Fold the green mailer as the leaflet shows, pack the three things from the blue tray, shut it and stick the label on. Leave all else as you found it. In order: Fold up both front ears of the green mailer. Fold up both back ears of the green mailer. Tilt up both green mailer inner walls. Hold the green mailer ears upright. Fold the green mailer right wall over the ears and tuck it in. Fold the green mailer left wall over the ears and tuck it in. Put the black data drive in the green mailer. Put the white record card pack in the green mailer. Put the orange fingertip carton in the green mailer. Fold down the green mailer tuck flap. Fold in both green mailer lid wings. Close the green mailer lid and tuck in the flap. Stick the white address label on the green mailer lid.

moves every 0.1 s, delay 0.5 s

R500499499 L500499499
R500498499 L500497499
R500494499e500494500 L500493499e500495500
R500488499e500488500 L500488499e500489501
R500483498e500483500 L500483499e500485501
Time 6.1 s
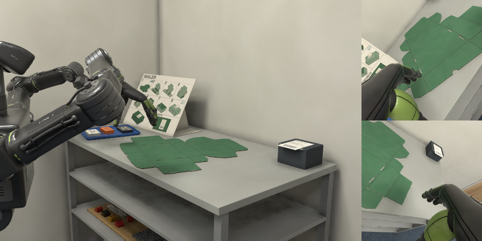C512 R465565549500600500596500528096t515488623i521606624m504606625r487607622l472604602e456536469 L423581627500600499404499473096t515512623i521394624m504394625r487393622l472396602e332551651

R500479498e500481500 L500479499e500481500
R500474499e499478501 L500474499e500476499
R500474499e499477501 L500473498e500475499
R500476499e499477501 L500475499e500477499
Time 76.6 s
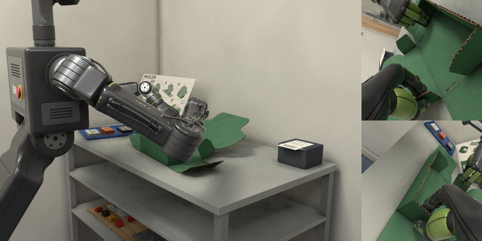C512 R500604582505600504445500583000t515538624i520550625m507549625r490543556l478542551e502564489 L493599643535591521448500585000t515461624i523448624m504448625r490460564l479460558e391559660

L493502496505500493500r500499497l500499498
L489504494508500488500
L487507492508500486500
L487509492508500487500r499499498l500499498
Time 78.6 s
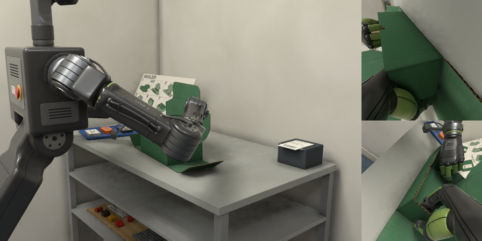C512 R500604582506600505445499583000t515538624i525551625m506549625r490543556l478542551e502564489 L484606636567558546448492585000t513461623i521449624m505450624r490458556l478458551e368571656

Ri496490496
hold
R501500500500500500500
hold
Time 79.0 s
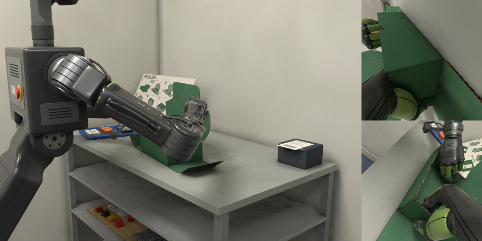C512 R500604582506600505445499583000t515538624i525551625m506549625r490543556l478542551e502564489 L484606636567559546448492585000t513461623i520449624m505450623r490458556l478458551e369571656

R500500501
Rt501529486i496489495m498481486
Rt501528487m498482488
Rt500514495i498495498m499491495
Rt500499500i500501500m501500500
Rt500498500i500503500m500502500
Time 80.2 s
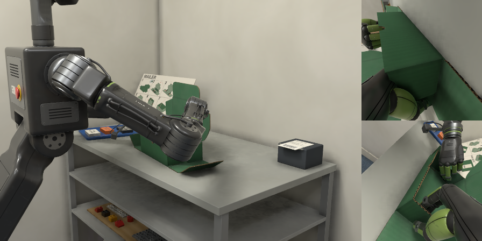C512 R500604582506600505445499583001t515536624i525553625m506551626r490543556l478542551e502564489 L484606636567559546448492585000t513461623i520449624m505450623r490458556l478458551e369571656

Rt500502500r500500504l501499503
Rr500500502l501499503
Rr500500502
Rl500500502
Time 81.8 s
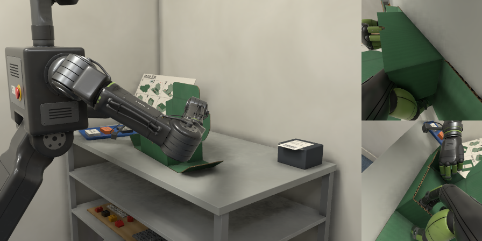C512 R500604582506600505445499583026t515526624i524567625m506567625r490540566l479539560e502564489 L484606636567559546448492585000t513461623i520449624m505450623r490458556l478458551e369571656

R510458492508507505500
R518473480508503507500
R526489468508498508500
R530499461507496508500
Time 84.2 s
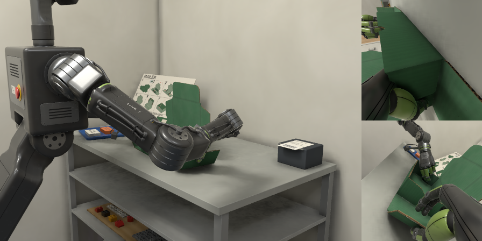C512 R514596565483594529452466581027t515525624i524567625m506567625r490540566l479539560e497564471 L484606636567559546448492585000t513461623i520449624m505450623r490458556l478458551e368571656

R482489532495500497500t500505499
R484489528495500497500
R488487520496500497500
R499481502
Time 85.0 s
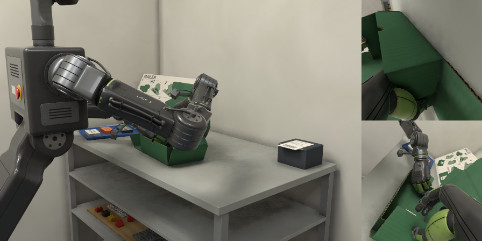C512 R501580587492599514450484585026t515527624i524567625m506567625r490540566l479539560e506557491 L484606636567558546448492585000t513461623i520449624m505450623r490458556l478458551e368571656

R527508461503500502500e492495467
R516505477
hold
R500500502
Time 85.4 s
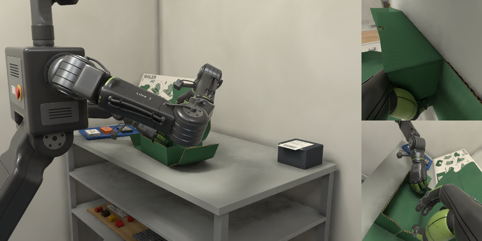C512 R506573579492599514450484585024t515529624i524567625m506567625r490540566l479539560e507553488 L484606636567559546448492585000t513461623i520449624m505450624r490458556l478458551e369571656

hold
hold
hold
R511508484502500502500
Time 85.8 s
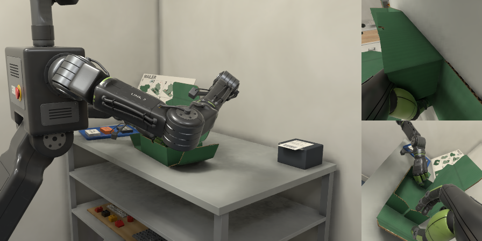C512 R515575565490598519450479584027t515526624i524568625m506568625r490540566l479539560e504552474 L484606636567558546448492585000t513461623i520449624m505450624r490458556l478458551e368571656

R520516467504500503500
R521522465506500503500
R516525475506500503500
R510529486506500504500
R504530495507500505500
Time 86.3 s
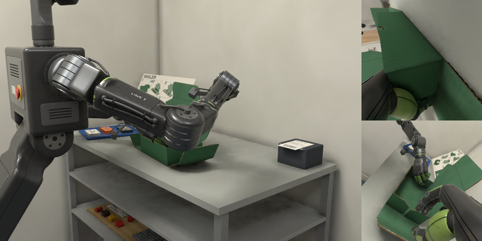C512 R515575565490598518450479584027t515526624i524568625m506568625r490540566l479539560e504552474 L484606636567558546448492585000t513461623i520449624m505450624r490458556l478458551e369571656

R499526503507500505500
R495518509507500504500t500497500i500503500m500503500
R492502515506500503500
R489488519506500504500t500495500i500504500m500505500
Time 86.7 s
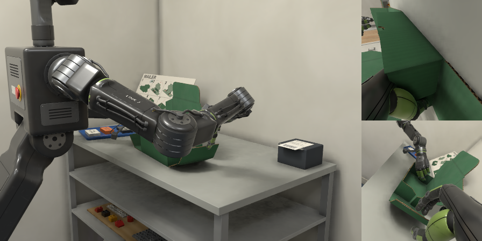C512 R523584552485595526451470582027t515526624i524568625m506568625r490540566l479539560e499554465 L484606636567558546448492585000t513461623i520449624m505450624r490458556l478458551e369571656

R488483522507500504500i500503500m500504500e501503506
R487486524507500504500t500495500i500504500m500505500e501504507
R486489525507500504500m500504500
R485493525506500504500t500495500i500504500m500506500
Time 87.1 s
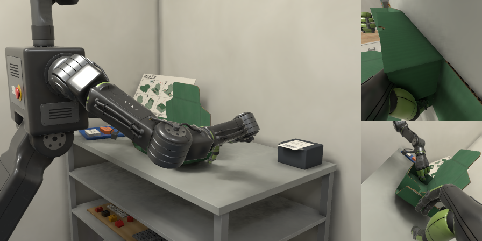C512 R523595553479591537454458578029t515525624i524569625m506569625r490540566l479539560e496561466 L484606636567558546448492585000t513461623i520449624m505450624r490458556l478458551e369571656

R486497525506500504500i500503500m500506500
R486501525506500504500t500496500i500504500m500507500
R486505525507500504500
R486508525507500504500i500503500
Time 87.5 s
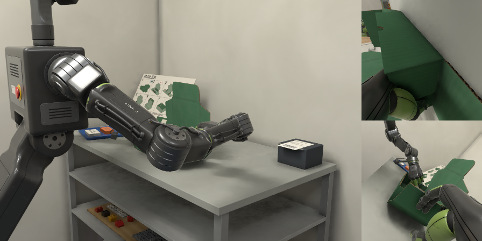C512 R517589562474585546456447573038t515520624i524574625m507574625r490540566l479539560e496563469 L484606636567558546448492585000t513461623i520449624m505450623r490458556l478458551e368571656

R486510524505500503500m499500500
R488511522m500498500e498509512
R492508514i500501500m500497500
hold
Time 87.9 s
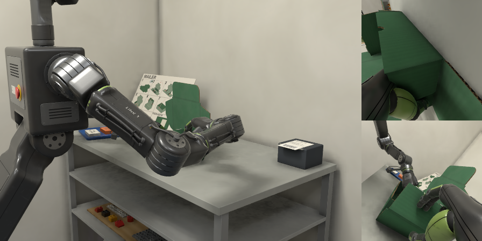C512 R511587572469579553460438568048t515515624i524577625m507580625r490540566l479539560e495568474 L484606636567558546448492585000t513461623i520449624m505450624r490458556l478458551e369571656

R500501502500500500500
R500501501m500499501
R499501502499500499500t500504500i500496500m500495500
R497503507494500496500t501508500m500496500r500500499l500500499
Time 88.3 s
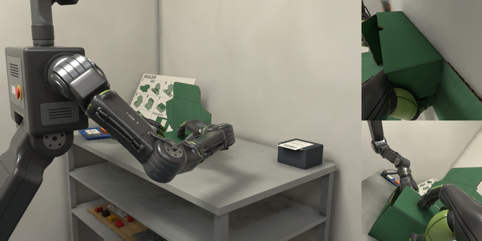C512 R505591582465573559462431562052t515514624i524580625m506582625r490540566l479539560e493575480 L484606636567558546448492585000t513461623i520449624m505450624r490458556l478458551e369571656

R494505511488500493500t501518498i499491499m500492498r500500497l501500498
R494505511485500492500t502527494i499486498m500487497l501500497
R496505508485500492500t501519495i499490498m500491498r500500497
R497505508487500492500t501514497i500494499m500494499r500500497l500500497
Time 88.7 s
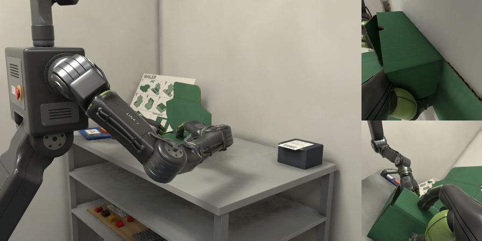C512 R504592584465573559463431562051t515514624i524580625m506580625r490540566l479539560e493575481 L484606636567558546448492585000t513461623i520449624m505450624r490458556l478458551e369571656

R497505506489500493500t500504500i500498500m500498501l500501498
R499508503495500496500t499499501i500501501m500501502r500501498
R500512500501501499500r500501500l500501500
R500512499503502498500r500501501l500500501
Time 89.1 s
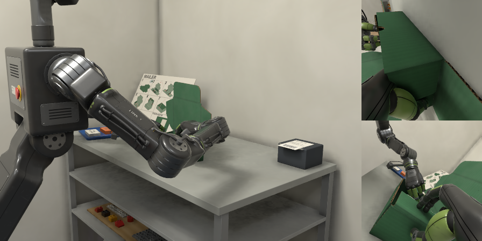C512 R503594586472583548457445571034t515524623i523572625m506573624r490540564l479539558e496571482 L484606636567558546448492585000t513461623i520449624m505450624r490458556l478458551e369571656

R500507498502502496500t500503500i500497500m500498500
R501504498502502495500r500500501l500500501
R501503498502502496500t500504499i500495499m500496499
R501502498501501497500t500504499i500495499m500495499
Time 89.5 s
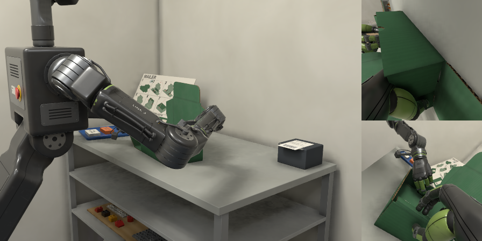C512 R503596586480592535453460578024t516529623i523568624m506569624r490540561l479540555e499567484 L484606636567558547448492585000t513461623i520448624m505450624r490458556l478458551e369571656

R501502499500501498500t500505499i500494499
R501501501496501497500t501505499m500495499r500500499
R500501501492500494500t501506499i499494499m500495498l501500499
R499501502490500493500t501507499i499494499m499494498e510487505
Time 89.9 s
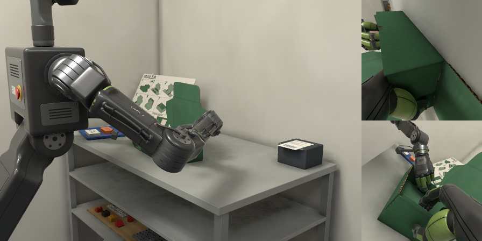C512 R503599586486591539453459578024t515529623i523569625m506569625r490541562l478540556e498569481 L484606636567558547448492585000t513461623i520449624m505450624r490458556l478458551e368571656

R499502502490501493500t500508498i499493498m499494498
R499502501490500493500t501509497i499493498m500494498r500501499
R499503501489500493500t501511496i499492498m500493498l500501499
R499504502488500493500t501512496
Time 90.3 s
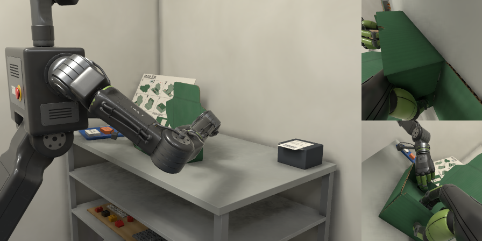C512 R503600585490592538453462579018t515533623i524566625m506566624r490541562l478540556e498568480 L484606636567558547448492585000t513461623i520449624m505450624r490458556l478458551e368571656

R499504502488500493500t501513496i499492498r499500499
R499505501487500493500t501514495m500494498l500500499
R500505501487500493500t501515495i499492499r500500499
R500506502487500494500t502516494m500494498r500500499
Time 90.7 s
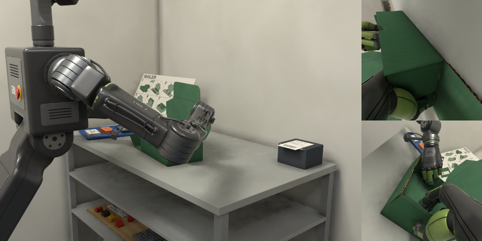C512 R503600586501597525450479584015t515534623i523565624m506564623r490541561l479540555e502563483 L484606636567558547448492585000t513461623i520449624m505450624r490458556l478458551e369571656

R500506501487500494500t502518494
R500505500491500496500t502519493i499493498r500501499l500500499
hold
Rt502521492i499492497m499494499r500501499
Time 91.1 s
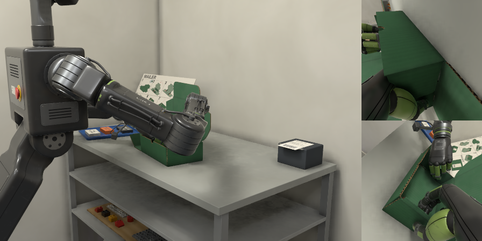C512 R503600586511599508449499586013t515534623i523563624m506562623r490542560l479541554e505560489 L484606636567558547448492585000t513461623i520449624m505450624r490458556l478458551e369571656

Rt502522491r500500499
R501505499500500501500
R502506499503500506500t501517493i500494498m500496499r500501498l500501499
R502508498507500511500t501512496i500497499m500498500
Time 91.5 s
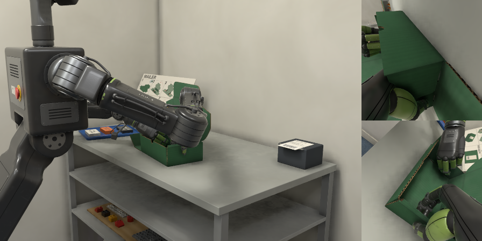C512 R503600586519598493450516585011t516534623i523561624m506561622r490542559l478541553e507557497 L484606636567558547448492585000t513461623i520449624m505450624r490458556l478458551e369571656

R503509498509500513500t500508497i500498500m500499501l500501499
R502510498509500513500t500506498i500499500m500501501
R502512498507500510500t500504499i500499500
R502511499504500507500t500502500
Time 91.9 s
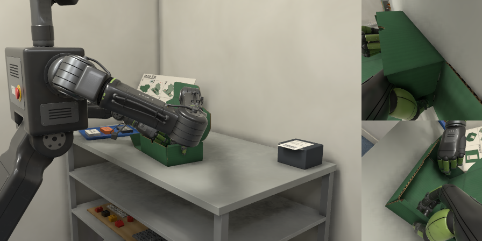C512 R503600586519598493450516585011t515535623i523561624m505561623r490542558l478541553e507557497 L484606636567558546448492585000t513461623i520449624m505450624r490458556l478458551e369571656

R502514499i500499500
R502517499498500502500t501504499m501500500
R502518499495500501500t501504499
R502520499494501501500
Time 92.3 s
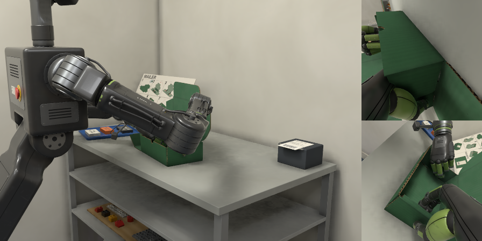C512 R503601585502600506449496586012t515535622i523563624m506563624r490543556l478542551e505561491 L484606636567558547448492585000t513461623i520449624m505450624r490458556l478458551e369571656

R501520499493501501500t501504499
R501520498492501501500m500501500l501500500
R501519498492500501500i499500500r499500503
R501518498492500501500
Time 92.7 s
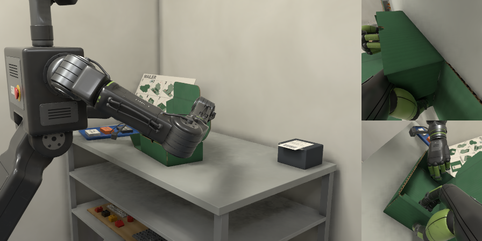C512 R503602586498599511448490585015t515532624i524562625m506562624r490544555l478542551e504562490 L484606636567558547448492585000t513461623i520449624m505450624r490458556l478458551e369571656

R501517498t500504499
Rt500505499i500499500m500499500r500500504
hold
hold
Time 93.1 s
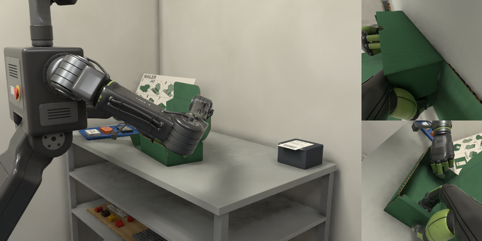C512 R503603586503600504449498586016t515531624i524562625m507563624r490543553l478542551e505561493 L484606636567558547448492585000t513461623i520448624m505450624r490458556l478458551e369571656

R502509496501500505500t501509498i500497499m500498500r500500505l501499501
R502502496505500508500t502519494i499492498m499493498l501499502
R502496496508501509500t503529488i499487495m499488495
R502492496508501508500t504530487i499488496m499489495r499499502l500501500
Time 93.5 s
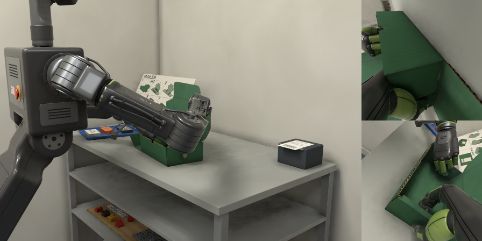C512 R503603586505600499448503586017t515531624i523563625m507563624r490543553l478542551e505560495 L484606636567558547448492585000t513461623i520448624m505450624r490458556l478458551e369571656

R502493498505501506500t504531486i499490496m500491496l500501499e499499492
Rr500499499l500501498
Rt503529486i498489496m500491496
Rm499490496
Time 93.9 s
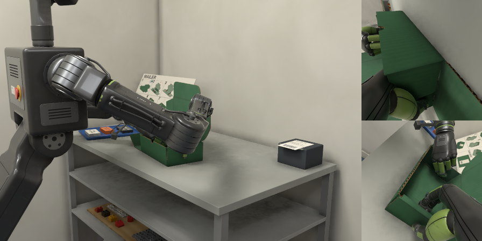C512 R503603586502600503448498585014t515532624i523561624m506561624r490543555l478541552e505561493 L484606636567558546448492585000t513461623i520449624m505450624r490458556l478458551e369571656

Rt503530486
Rr500500499
R500499501501500501500t503527488i499490496m499492496
R500502501t502520492i499493498m500495498r500500498
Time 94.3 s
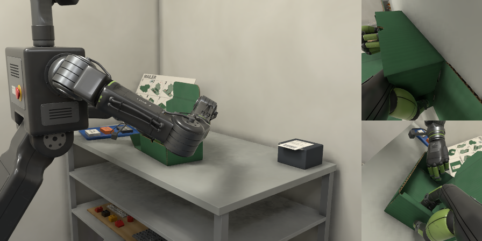C512 R503601585495599510449489585004t515537623i523556623m506556622r489544557l478542552e504561490 L484606636567558546448492585000t513461623i520448624m505450624r490458556l478458551e368571656

R500505501t501516494i499495498m500497498
R500507501t501513495i499497499m500498499r500499499
R500509501t500511497i500498500m500499500
R500512501499500500500t500509497i500499500m500500501
R500515501497500500500t500509498
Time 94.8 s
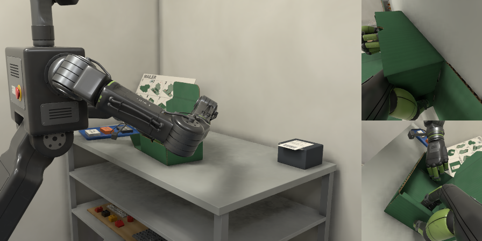C512 R503600585495599511449488585004t515537623i523556624m506556623r490544557l478542551e504561490 L484606636567558546448492585000t513461623i520448624m505450624r490458556l478458551e368571656

R499517501495501499500t500508498
R499520501493501499500t500507498
R499520501492500499500i499500500
R499521500490500499500
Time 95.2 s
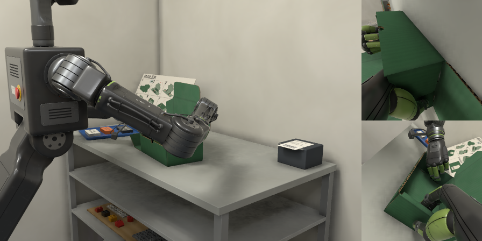C512 R503601585495599512449487585005t516536624i523556624m506557623r490544556l478542551e504562490 L484606636567558547448492585000t513461623i520448624m505450624r490458556l478458551e369571656

R498520500489500498500t499507498m500501500r500500503
R498519500489500498500i501500500
Rl501499501
Rt500508498
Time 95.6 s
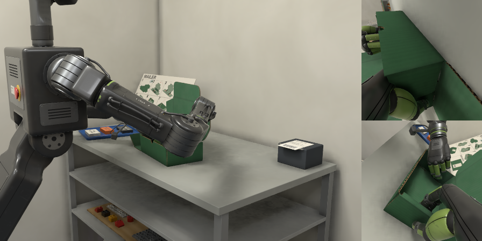C512 R503602586499600509449492586007t516535624i523556624m506557624r490543554l478542551e504561491 L484606636567558547448492585000t513461623i520448624m505450624r490458556l478458551e369571656

Rr500500504
hold
hold
R501501501500500500500 L501501501
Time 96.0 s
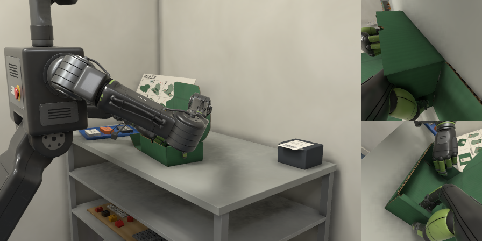C512 R503603586506600498449505586008t516533624i523556624m506557624r490543553l478542551e506559496 L484606636567558547448492585000t513461623i520448624m505450624r490458556l478458551e369571656

Rl500500501
R501502502
L499503500500500499500
hold
hold
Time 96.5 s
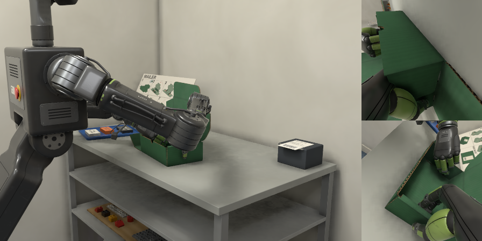C512 R503603586507600497449506586009t516533624i523556624m506558624r490543553l478541551e506559496 L484606636567558547448491585000t513461623i520448624m505450624r490458556l478458551e369571656

L498510500500500501500
L497516500
L497516500
hold
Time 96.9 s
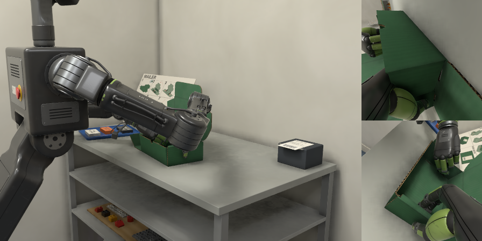C512 R504603587507600497449506586009t516533624i524557625m506558624r490543555l478541552e506559496 L484606637567558547448492585000t513461623i521448624m505450624r490458556l478458551e369571656

L497515501500500501500
hold
Rt500507498
R499504499499500501500
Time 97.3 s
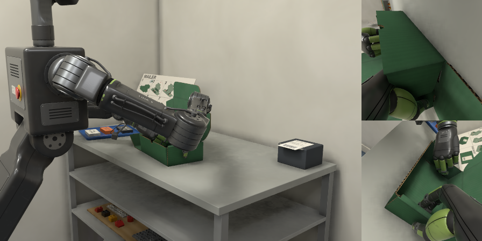C512 R504603587507600497449506586009t516534624i524557625m506558624r490543555l478541552e506559496 L484606636567558547448492585000t513461623i520448624m505450624r490458556l478458551e369571656

R498512497497500503500
R497519495496500504500
R497520494496500504500t500508498
hold
hold
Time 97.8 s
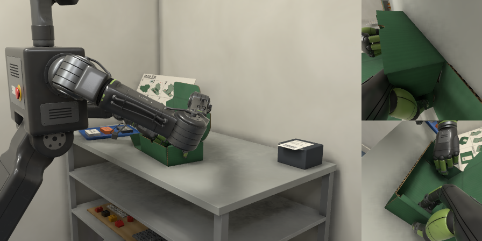C512 R504603587507600497449506586009t516533624i524557625m506558624r490543555l478541552e506559496 L484606636566559546448492585000t512461623i520448624m505450624r490458556l478458551e369571656

R499512493502501505500t501512496i499498499m500498499r500499504
R500505492507501508500t502522492i498493497m500494497r500499505l501500501
R501499492509501509500t504533485i498488495m499489494r500499504
R501495493509501508500t505534484i498488495m499489494r500499501l501500499
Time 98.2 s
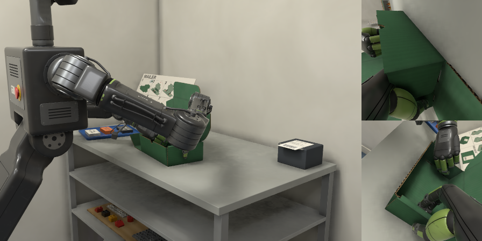C512 R503603587505600496449506586010t515532625i524557625m506558624r490543553l478541552e506559497 L484606637566559546448492585000t512461623i520448624m505450624r490458556l478458551e369571656

R501496495507501506500t505534484i498489495r500499499
Rt505532485i498489495m500490495
Ri498488495l500501499
Rm499490495
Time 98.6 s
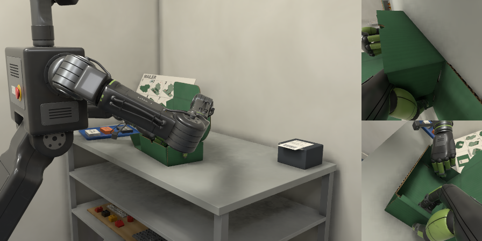C512 R503602587500600502448498586008t514533624i523556624m506556623r490544556l478541553e505560495 L484606637566559546448492585000t512461623i520448624m505450624r490458556l478458551e369571656

R501498498
hold
R501499499t504528487i498489495m499491495
R501502499t502522491i499493497m500494497
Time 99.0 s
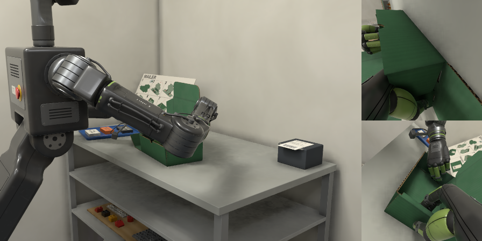C512 R503601585494599510449489585004t515536624i523555624m507555623r490544557l478541552e504562490 L484606636567559546448492585000t512461623i520448624m505450624r490458556l478458551e369571656

R501505499501501502500t502518494i499495498m500496498r500499499
R501508499t501514495i500496499m500498499
R501511498t501513496i500497499
R501514498498501501500t501512496i500498499m500499499
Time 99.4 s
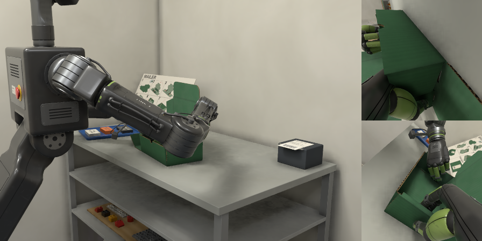C512 R503601585494599510449488585004t515536624i523555624m506555623r490544557l478542551e504562490 L484606636567559546448492585000t512461623i520448624m505450624r490458556l478458551e369571656

R501517498496501500500t501511497i499499500
R500520498494500500500t501510497m501500500
R500522498493500500500
R500523498492501500500t500509497i500499499m500501500
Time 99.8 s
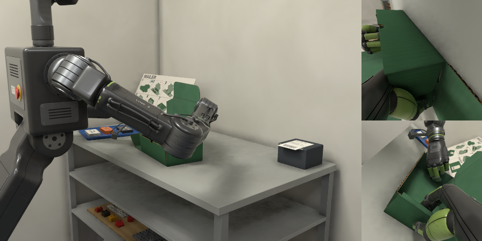C512 R503602586494599512449487585005t515535624i523555624m506555623r490544557l478542551e503563490 L484606636567559546448492585000t512461623i520448624m505450624r490458556l478458551e369571656

R499523498490501499500i500500499
R499523498489500499500t500509498
R499522498490500499500m500500501
R499521498492501501500r500500504
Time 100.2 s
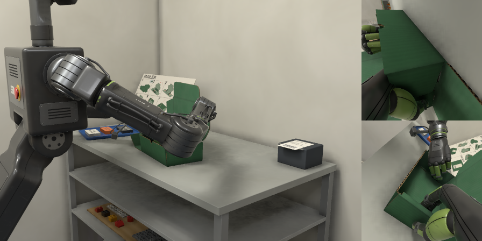C512 R503602586497600509448491585006t516534624i523555625m506555623r490544555l478542551e504562491 L484606636567559546448492585000t512461623i520448624m505450624r490458556l478458551e369571656

Rl500499501 L498515501
hold
R500519496497500503500l501500501
hold
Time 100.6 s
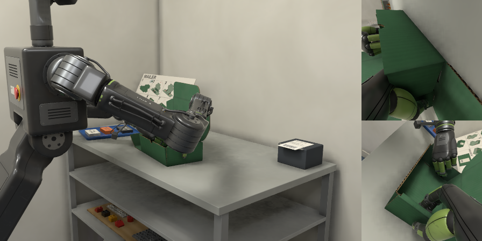C512 R503603586504600499449503586007t516534624i523556624m506556623r490543552l478542551e505560495 L484606636567559546448492585000t512461623i520448624m505450624r490458556l478458551e369571656

hold
R501512495502500506500t501517494i500496499m500497498r500500506l501499501
R501505494506500509500t502528489i499491497m499491496
R502500495509501510500t504534484i498488495m499489494r500500504
R502496495509501509500t504534484l500501499
